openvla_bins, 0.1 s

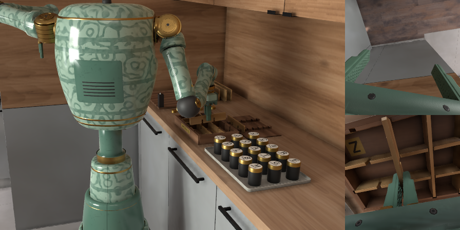R 162 12 1956, 5 95 31, -32 -28 91, 5. L -600 -298 2167, -1 95 30, -100 -3 6, 110. Base. Camera 674, 1 -95 -30

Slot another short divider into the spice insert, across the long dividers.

128 130 129 128 128 128 0 128 128 128 128 128 128 255 128 128 128
